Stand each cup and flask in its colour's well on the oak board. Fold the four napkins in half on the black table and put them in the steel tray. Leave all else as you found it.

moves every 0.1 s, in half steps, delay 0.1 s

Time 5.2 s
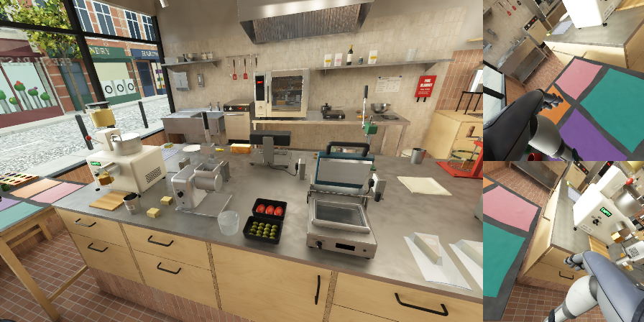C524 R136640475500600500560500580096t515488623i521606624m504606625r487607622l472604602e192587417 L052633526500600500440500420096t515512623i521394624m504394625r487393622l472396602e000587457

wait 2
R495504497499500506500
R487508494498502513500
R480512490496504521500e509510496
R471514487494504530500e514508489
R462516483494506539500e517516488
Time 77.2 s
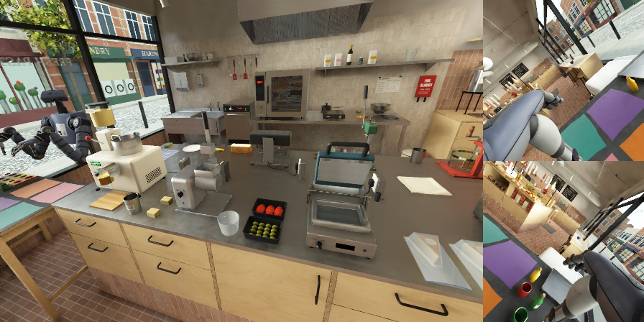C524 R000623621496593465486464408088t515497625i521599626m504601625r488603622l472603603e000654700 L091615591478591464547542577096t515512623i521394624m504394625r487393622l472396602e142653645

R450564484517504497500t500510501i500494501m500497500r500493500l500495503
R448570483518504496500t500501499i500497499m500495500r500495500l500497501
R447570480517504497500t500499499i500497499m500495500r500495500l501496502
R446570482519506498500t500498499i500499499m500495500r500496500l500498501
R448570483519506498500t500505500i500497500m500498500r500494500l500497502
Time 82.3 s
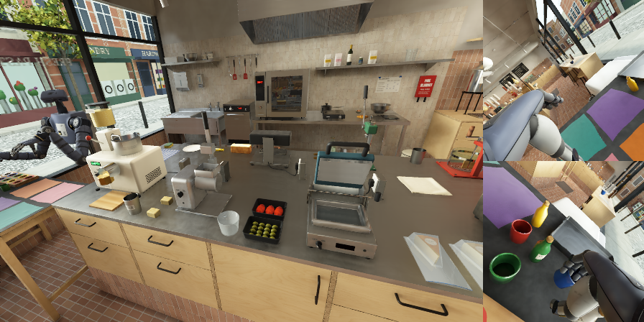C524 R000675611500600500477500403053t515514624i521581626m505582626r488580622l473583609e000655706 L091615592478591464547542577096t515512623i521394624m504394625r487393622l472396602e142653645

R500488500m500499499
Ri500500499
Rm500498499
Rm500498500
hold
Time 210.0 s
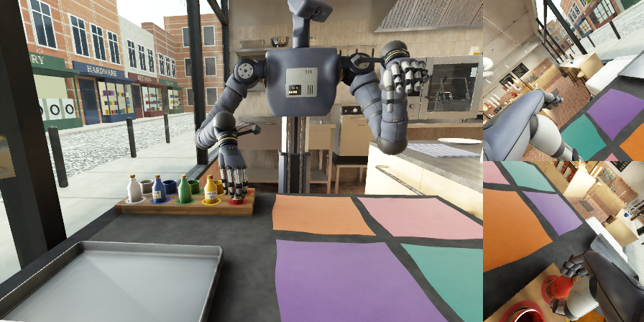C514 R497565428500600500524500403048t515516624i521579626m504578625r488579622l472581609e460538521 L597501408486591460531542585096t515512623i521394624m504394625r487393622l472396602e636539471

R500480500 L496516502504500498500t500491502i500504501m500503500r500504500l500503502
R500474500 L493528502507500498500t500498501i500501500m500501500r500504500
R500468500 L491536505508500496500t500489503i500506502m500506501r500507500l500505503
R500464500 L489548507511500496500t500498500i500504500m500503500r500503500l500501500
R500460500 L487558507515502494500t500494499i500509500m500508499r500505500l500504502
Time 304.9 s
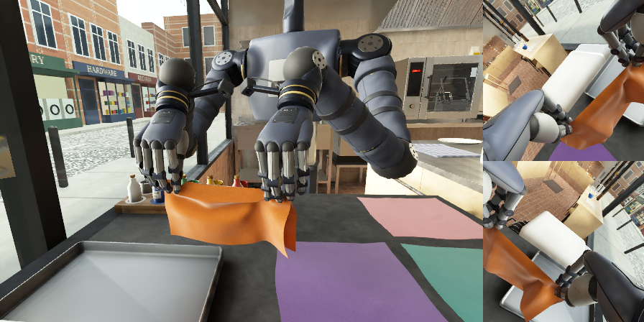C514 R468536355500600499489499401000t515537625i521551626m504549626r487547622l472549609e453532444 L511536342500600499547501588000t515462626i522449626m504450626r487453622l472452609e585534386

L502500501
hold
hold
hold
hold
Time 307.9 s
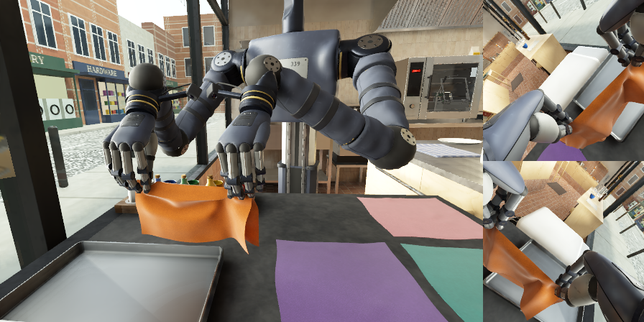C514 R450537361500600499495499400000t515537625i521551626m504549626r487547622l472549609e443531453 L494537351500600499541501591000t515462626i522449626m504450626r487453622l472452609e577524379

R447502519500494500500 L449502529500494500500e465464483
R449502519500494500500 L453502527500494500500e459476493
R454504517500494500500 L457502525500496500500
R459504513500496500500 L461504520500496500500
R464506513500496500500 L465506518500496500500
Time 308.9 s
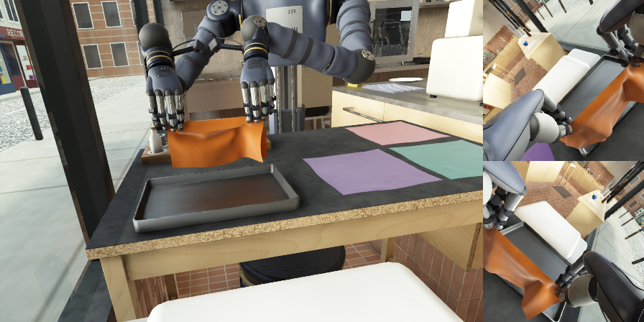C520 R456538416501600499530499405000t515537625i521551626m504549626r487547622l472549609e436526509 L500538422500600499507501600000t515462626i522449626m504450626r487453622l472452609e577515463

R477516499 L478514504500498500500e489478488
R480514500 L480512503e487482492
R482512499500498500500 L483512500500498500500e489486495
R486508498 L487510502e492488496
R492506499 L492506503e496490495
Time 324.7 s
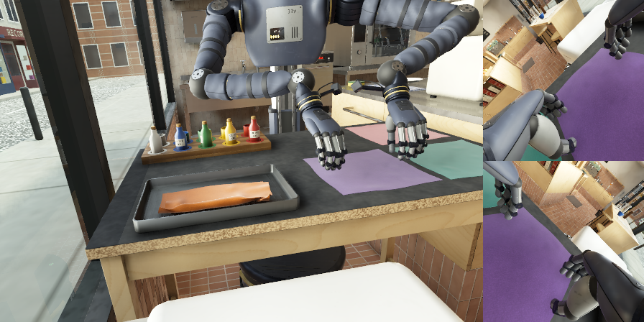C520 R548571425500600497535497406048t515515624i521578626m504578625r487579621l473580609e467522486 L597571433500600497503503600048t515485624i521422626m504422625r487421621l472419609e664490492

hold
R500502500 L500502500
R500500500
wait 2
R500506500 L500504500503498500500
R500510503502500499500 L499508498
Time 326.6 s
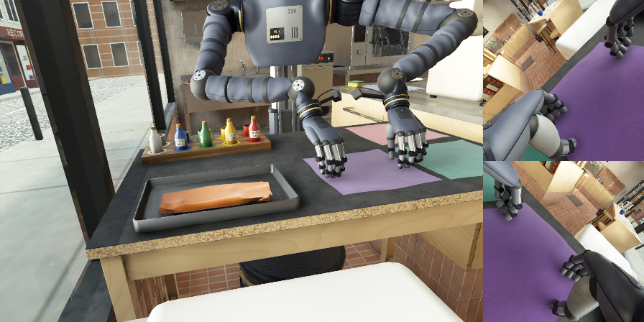C520 R549575425501600497535497406047t514514624i521576626m504578625r487574622l473576609e468522486 L597575433500600498502502600045t515483624i521424625m504423625r487426622l472424609e663493491

R501504492t501507500i500498500m500499500r500497500l500498500 L499502491t500495500i500503500m500502500r500502500l500503500
R502504493t500501500i500497500m500497500r500499500l500500499 L499500491t501492500i500504500m500503500r500501500
R502504493t500504500i500498500m500499500r500498500l500498500 L500502493t501493499i500503499r500501500
R501504492t501510499i500496499m500498499r500498500l500498500 L500502493t501492499i500504500m500503500r500503500l500503500
R501504492t501502500i500495500m500495500r500497500l500497500 L500502493t500501500m500503500
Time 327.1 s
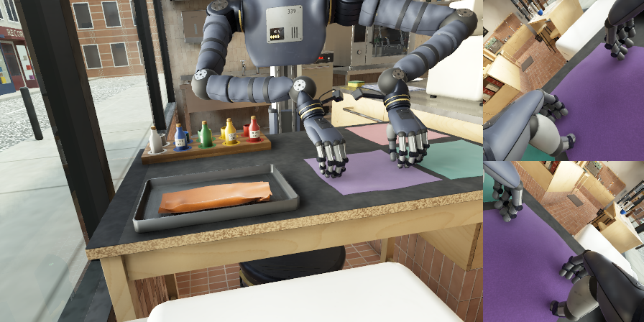C520 R549575423501600498535498406046t514513624i521573625m504575625r487571622l473573609e469522485 L597575431500600498502502600034t516476624i521428625m504426625r487429622l472427609e663493491

R501504492 L500502493i500504500m500505500
R501504492i500496500m500496500r500497500l500497500 L501500494i500504500m500505500r500503500l500502500
Rm500495500 L501502494m500505500
R501504494t501507500m499500500r500496500l500496500 L501502494t500497500i500501500m500499500r500504500l500504500
R502504493t501512499i500497499m500500499 L501502494t500491499i500503499m500500499r500503500l500504500
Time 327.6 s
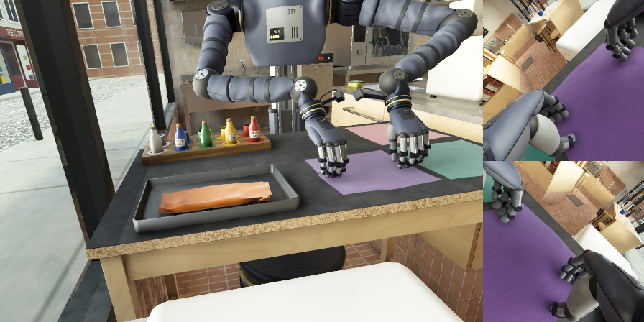C520 R550575422501600498535498406042t515511625i521567625m504568625r487567622l472568609e470522485 L597575430500600498502502600031t516479624i521433625m504432625r487434622l472431609e662493490

R501504492t500504500i500496500m500495500r500496500l500496500 L501502494t500492499i500502499r500503500
R501504492m500496501 L500502493t500492499i500503500
R501504492t500501500i500498501m500496501 L500502493t500494499i500502500m500501500l500501500
Rt500507500i500501500m500501500r500497500l500497500 Lt500500501i500500501m500501501
Rt501513499i500498499m500499499r500497500 Lt500504501i500501501m500503501
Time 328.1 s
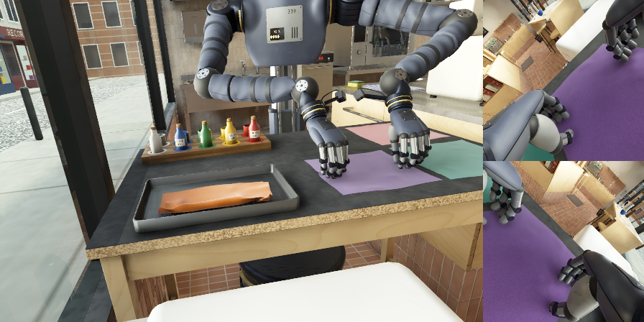C520 R550575421501600498535498406038t515510625i521563625m504565626r487562622l472564609e471521484 L597575429500600498502502600020t515470623i521436625m504432625r487437621l472435609e662493490

Rt501508500i500498500m500498500r500496500l500496500 Lm500504501
Rt501511499i500496499m500497499r500497500l500497500 Lm500504500
Rt500506500i500501500m501500500r500499500l501500500 Lt500496500i500503499m500500499r500504500l501504500
Rt500511499i500499500m500499500l501500500 Lt500490498i500505498m500500499
Rt501514499i500498500m500499500
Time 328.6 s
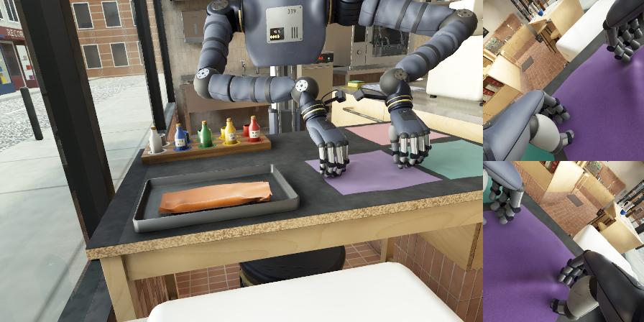C520 R550575421501600498535498406030t515517625i521561625m504563625r487558622l473561609e471521484 L597575429500600498502502600016t515469624i521440625m504436624r487440622l473438609e662493490

Rt501513498m500498499r500499500l500499500 Lr500502500l500502500
Rt501512498i500497499m500497499r500498500l499498500 Li500501500m500501500
Ri500497500m500497500r500497500l500497500 Lt500507502i500496501m500499501r500497500l500497500
Lt500503502i500498501m500499501r501500500l500500499
Rt500505499i500498499m500498500r500498500l500498500 Lt500505502i500497501r500497500l500497500
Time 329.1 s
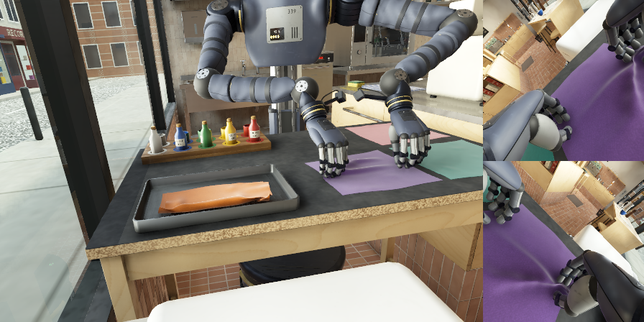C520 R550575421501600497535497406013t516529623i521556625m504559625r487556622l473558609e471521485 L597575428500600498502502600013t515466624i521439625m504436625r488440622l473438609e662493490

Rt500505500i500497500m500498500r500498500l500498500 Lt500499500i500501500m500501500r500502500l500502500
Ri500498500m500498500r500498500l500498500 Lt500494498i500504499m500502499r500503500l500503500
Ri500498500m500498500r500498500l500498500 Lt500496499i500503500
Ri500498500m500497500r500497500l500497500 L500498500i500501500m500501500l500501500
Rt500502500m500498500r500497500 L499494498t500503501i500498501m500500501r500498500l500497500
Rl500498500 L500490500t500509502i500493501m500496501r500492500l500492500
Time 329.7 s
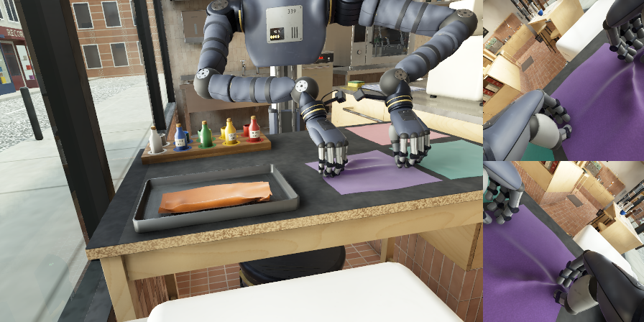C520 R550575421501600497535497406009t515531624i521554625m504556625r487552622l472554609e471521485 L597575429500600498502502600008t515462623i521442625m504438625r488443622l472441609e662493490

Rt500501500r500498500l500498500 L500490503497500500500t500511501i500492500m500495500r500490500l500491500
L500494507t500509501i500493500m500495500r500492500l500492500
L499498508t500507500i500494500m500496500r500494500l500494500
Rr500499500l500499500 L500500507t500505500i500495500m500496500r500495500l500495500
Rt500501500 L500500507497500500500t500505500i500495500m500496500r500495500l500495500
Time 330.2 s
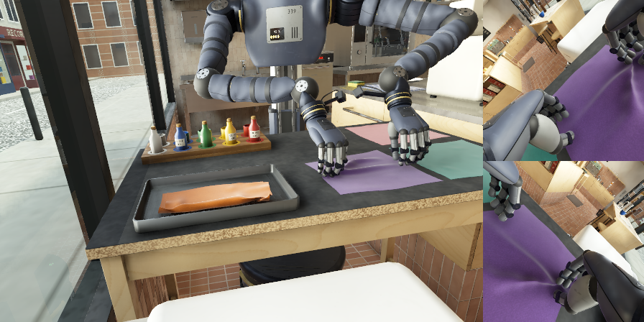C520 R550575421501600497535497406009t516530624i521553625m504555625r487550622l472552609e471521485 L597573430500600497502503600029t515475624i521431625m504431625r488431622l472429609e663492491

L500500507t500505500i500495500m500495500r500495500l500495500
L500500510t500505500i500495500m500495500r500496500l500496500
L501502509t500505500i500495500m500495500r500495500l500495500
L500502507t500505500i500496500m500496500r500496500l500496500
L500500507499500498500t500503500
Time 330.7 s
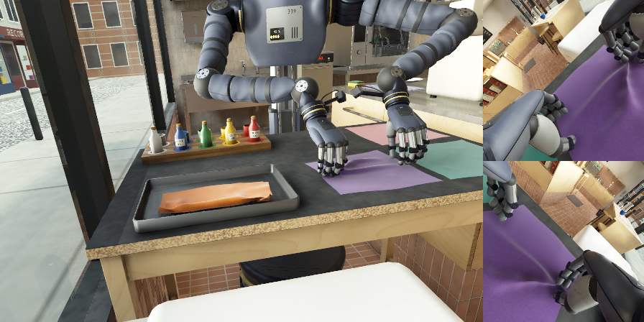C520 R550575421501600497535497406009t516530624i521553625m504555625r487549622l472551609e471521485 L597573432501600495502505600044t515482624i521423625m504423625r488423622l472421609e664493492

L501502504
L498506501
L499506498
L499506498
L500506500
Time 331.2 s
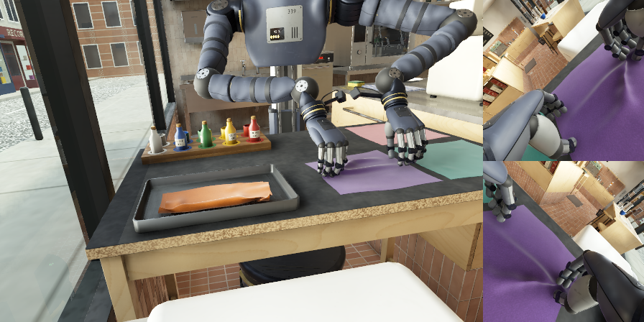C520 R550575421501600497535497406009t516530624i521553625m504555625r487549622l472551609e471521485 L597574433501600495502505600048t515484624i521422625m504422625r488421622l472420609e663493492

L500506500
hold
Rt499500500
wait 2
L499502496t500498500i500501500r500505500l500505500
L500502493t501493500i500503500m500502500r500506500l500506500
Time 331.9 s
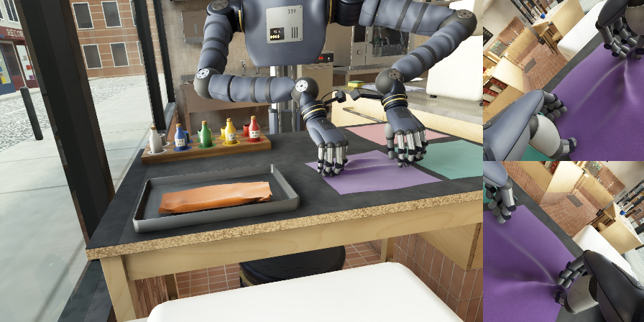C520 R550575421501600497535497406009t515530624i521553625m504555625r487549622l472551609e471521485 L597574433501600495502505600048t515485624i521422625m504422625r488423622l472421609e663493492

L500502490t500498500i500501500m500501500
L500504490498500501500t501493500i500502500m500501500
L501504492t500497500i500503500m500503500
L501504492i500501500m500501500r500501500l500501500
L500504490t501491499i500503500m500502500r500502500l500502500
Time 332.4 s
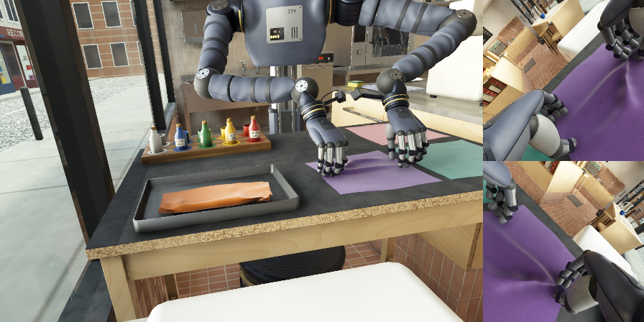C520 R550575421501600497535497406009t515531624i521553625m504555625r487549622l472551609e471521485 L597574432501600495502505600046t514486625i521426625m504425625r488428622l472426609e663493492

L500504490t500498500i500505500m500505500r500504500l500504500
L500504490r500503500
L500504490i500505500m500505500r500504500l500504500
L501504492t501497500i500504500m500505500
L501504492t501492500i500501500m500500499r500503500l501503500
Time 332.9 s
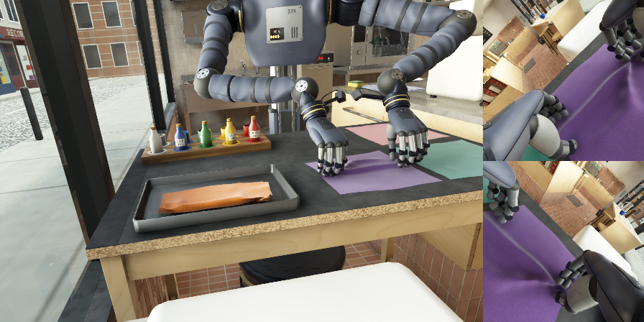C520 R550575421501600497535497406009t515530624i521553625m504555625r487549622l472551609e471521485 L597574430501600495502505600041t514488625i521433625m504431625r488433622l472431609e663494491

L501504492t501497500i500503500m500503500r500502500
L500504490t501493499i500501499m500501500r500504500l500504500
L500504490t501488499i500504499m500502500r500504500e497496492
L500504490t501495499i500503500m500504500r500502500l500502500
Lt501493500i500501500m500501500r500502500l500502500
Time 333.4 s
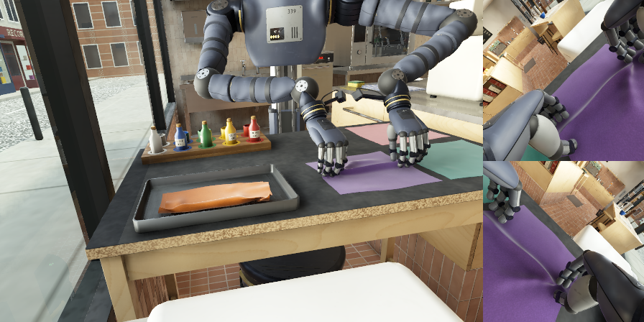C520 R550575421501600497535497406009t515530624i521553625m504555625r487549622l472551609e471521485 L597574429501600495502505600035t515485624i521436625m504434625r488438622l472435609e662493490

Lt500497500m500502500r500499500l501500500
Lt500493500m500499500r500502500l500502500
Lt501489499i500502500m500501500l500502500
Lt501486499i500504500m500502500
L501504494t501487498i500504499m500503499r500502500l500502500
R500502497 L501502492t501489498i500504499m500503499r500503500l500503500
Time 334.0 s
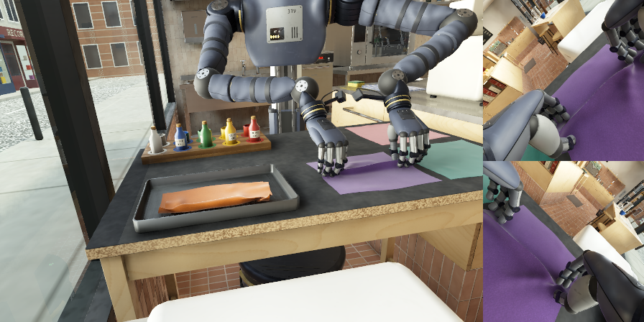C520 R550575421501600497535497406009t515530624i521553625m504555625r487549622l472551609e471521485 L597575429501600495502505600024t515478624i521440624m504437625r488440622l472438609e662493490

L501500492t501491499i500504500m500503500r500503500l500503500
R499502496i500500501m500499501 L500498493i500503500r500503500
Rt500501500 L498498494t500497500i500503500m500503500r500503500l500502500
Rt500504500i500499500r500499500 L498498494t500496500i500504500m500504500r500504500l500503500
R500502497t500509498i500496498m500497499l500499500 L501500494m500504500l500504500
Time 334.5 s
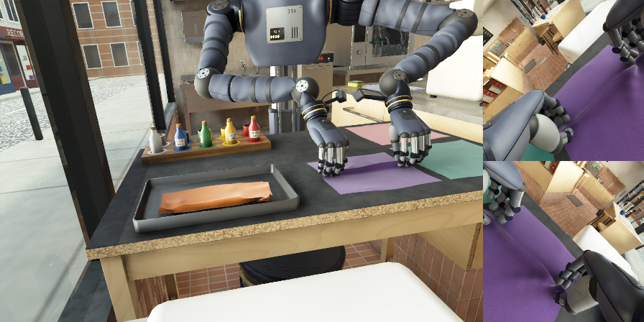C520 R550575420501600497535497406010t515529624i521553625m504554626r487549622l472551609e471521484 L597574427501600495502505600009t516468623i521445624m504442625r488445622l472443609e662493489

R499502496t501513497i499494498m500496499r500498500l500498500 L501500494t499499502i500501501m500503501r500505500l500505500
R499502496 L501500494t499499502i500502501m500504501r500505500l500505500
R500500497 L498500494t499498501i500503501m500504500r500505500l501506500
R502502499t501506498i500496499m500498499 L499500496t500494500i500505500m500505500r500504500
R502502499 L499500496t500493500i500506499m500505500
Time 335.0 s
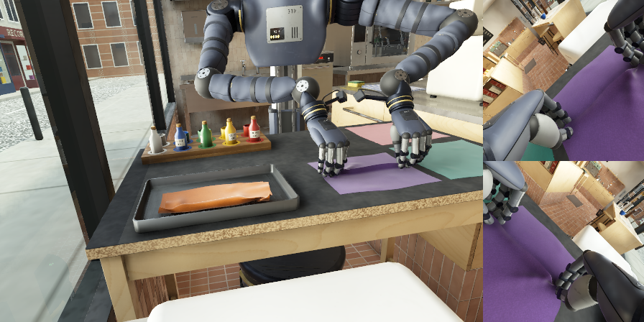C520 R551575419501600497535497406000t515537623i520550625m504551625r487547622l472549609e471521484 L597574425501600495502505600001t515465625i521448626m504448625r488452622l472451609e661493489

R502502499i500496499 L501500494t500494500m500505500
R502502499 L501500494t500496499i500503499m500501499
Rt501505499 Lt500490497i499506498m500503498
Ri500497499m500499500 L499502498t501486496i499509497m500504498
Lt501485495
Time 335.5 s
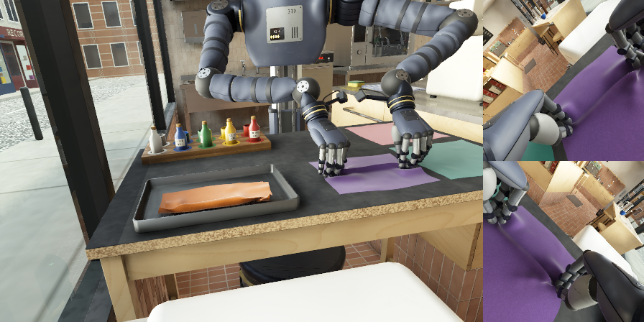C520 R551575419501600497535497406000t515540622i521549625m504549624r487547622l472549609e472521484 L597574425501600495502505600000t515464626i521449626m503450626r488453622l473451609e661493488

Rt501504499i499495498m500499500
Ri499495498
Rt501505499m500499500 Lm501504498
hold
R500494500m500499500
R500488500
R499484498t501502499i500498499m500501500r500503500l500503500
R499482498t501499500i500504500m500506500r500508500l500507500
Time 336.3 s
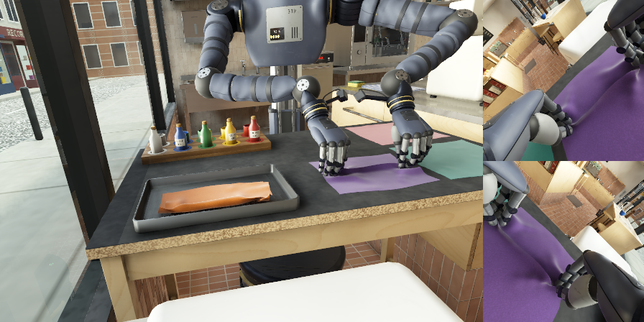C520 R551573419501600497535497406000t514540623i521549625m504549625r487547622l472549609e471520484 L597574425501600494502505600000t515464625i521450626m504450626r488453622l473451609e661493488

R499484498t501493501i500510500m500513501r500510500l500510500
R500490500t501495502i500509501m500508501r500508500l500507500
R500492500t500492502i500511501m500509501r500509500l500508500
R500492500t500495501i500506500m500504500r500507500l500507500
R500492500t500493500i500507500m500507500r500509500l500509500
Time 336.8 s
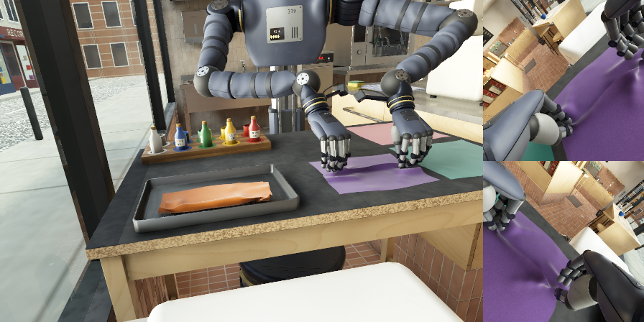C520 R551570419501600497535497406014t515532625i521562626m504561626r487560622l472561609e471519483 L597574425501600494502505600000t515464625i521450626m504450626r488453622l473451609e661493488

R500492500t500498500i500502500m500502500r500503500l500504500
R499492498t500494500i500506500m500506500r500506500l500507500
Rt500497500i500502500m500503500r500503500l501503500
R500498500t500493500i500507500m500507500r500507500l501507500
hold
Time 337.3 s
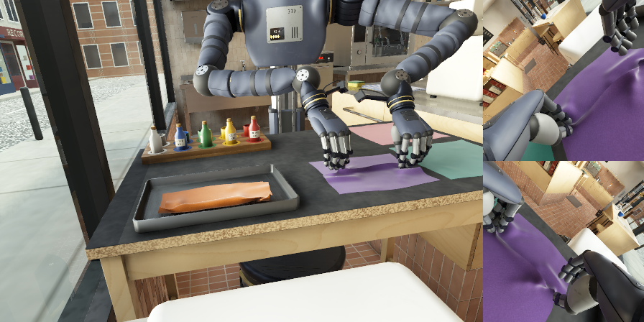C520 R551568419501600497535497406028t515526625i521568626m504569625r487569622l473571609e471519483 L597574425501600494502505600000t515464625i521450626m504450626r488453622l473451609e661493488

Rm500503500
Ri500501500
hold
Rt500497500i500503500m500503500r500503500l500503500
hold
Ri500502500
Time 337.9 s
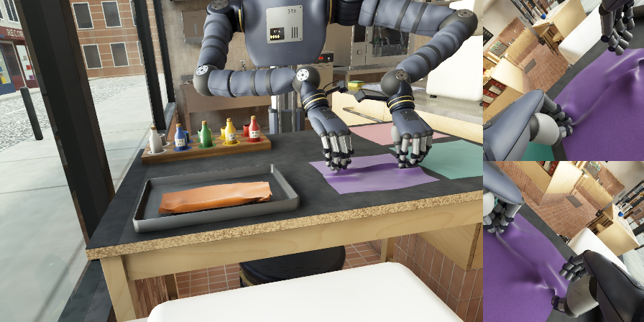C520 R551568419501600497535497406041t515519625i521575626m504575626r487576622l473577609e471519483 L597574425501600494502505600000t515464625i521450626m504450626r488453622l473451609e661493488

hold
Rt500497500i500503500m500503500r500503500l500503500
hold
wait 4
R502502499497500500500t500498500i500501500m500502500r500501500l500502500
R500504497494500499500t500496500i500503500m500503500r500503500l500503500
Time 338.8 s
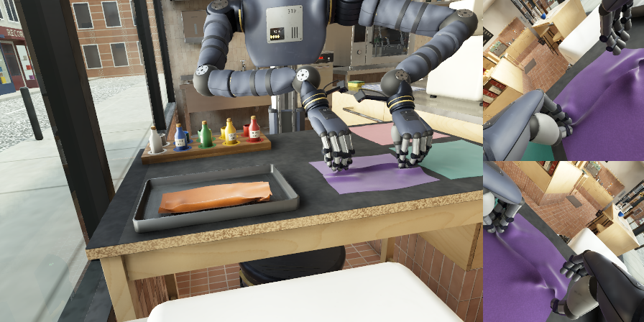C520 R551568419501600497535497406047t515516625i521578626m504578626r487579622l473581609e471519483 L597574425501600494502505600000t515464625i521450626m504450626r488453622l473451609e661493488

R502506496494500499500l500503500
R501508494494500499500t501497500i500503500m500503500r500503500l500503500
R502508496492500499500t501497500i500503500r500503500
R502508496492500499500t500497500i500503500m500503500r500503500l500502500
R502506496494500499500
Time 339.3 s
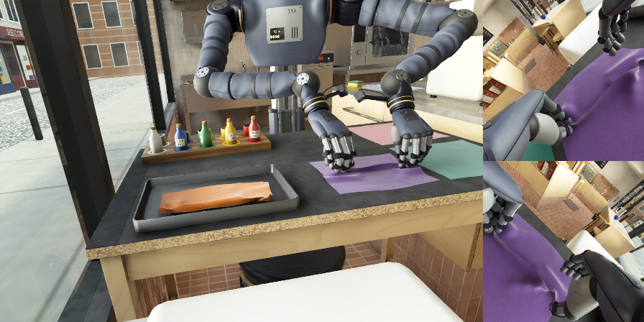C520 R551570418502600490535490407057t515511625i521583626m504583626r487583622l473585609e471521484 L597574425501600495502505600000t515464625i521450626m504450626r488453622l473451609e661493488

R502506496497500500500l500501500
R500510497
R500514500
R500512500
R500510500
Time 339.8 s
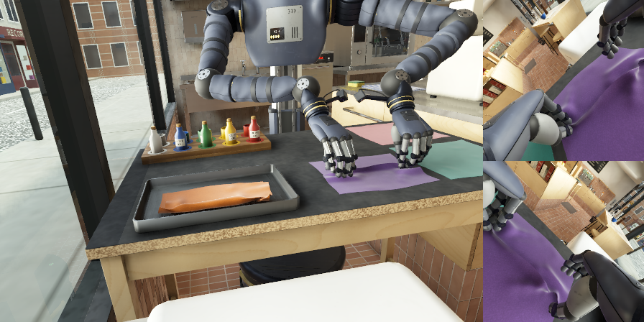C520 R552572417502599489535489407060t515509625i521584626m504584626r487585622l472587609e471522485 L597574425501600495502505600000t515464625i521450626m504450626r488453622l473451609e661493488

R500510500
R500508500
hold
hold
R497504502t501500500
R496504505
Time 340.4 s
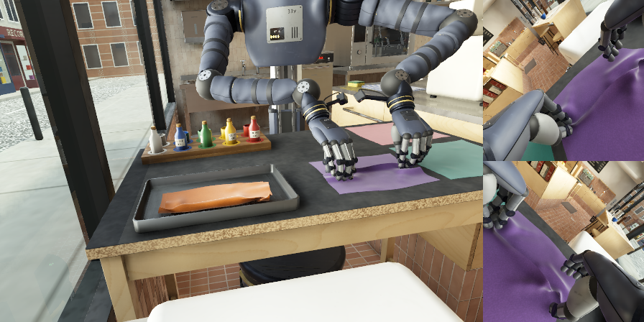C520 R552574417502599489535489407060t514509625i521584626m504584626r487585622l472587609e472522485 L597574425501600494502506600000t515464625i521450626m504450626r488453622l473451609e661494488

R496504508e491500501
R495504514e490500503
R495504516t501496500
R496504518
R496504518t501495500
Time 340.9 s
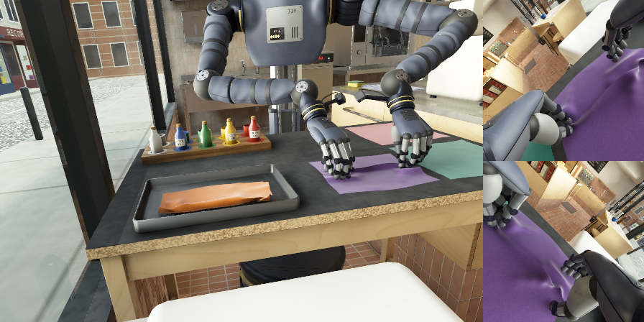C520 R551574420502599488535488407057t515512624i521584626m504584626r487585622l472587609e469523486 L597574425501600495502505600000t515464625i521450626m504450626r488453622l473451609e661493488

R495504516500500500500t501494500
R493504515
R495504514t500494500
R497504512t500493500
R497504510
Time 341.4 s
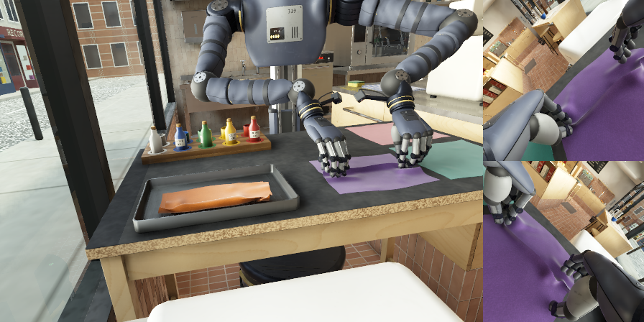C520 R550574423502599488535488407058t516511624i521584626m504584626r487585622l472587609e467524488 L597574425501600495502505600000t515464625i521450626m504450626r488453622l473451609e661493488

R498504507
hold
Rt500495499
hold
hold
